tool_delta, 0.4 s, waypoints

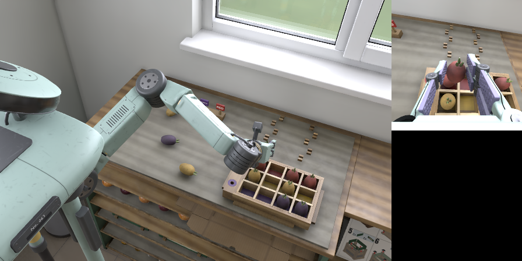R 224 856 796, 43 57 70, 89 -15 -42, 37. Base. Camera 1014, 0 70 71, 100 0 0

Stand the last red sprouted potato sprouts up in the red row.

R472543527498514500489
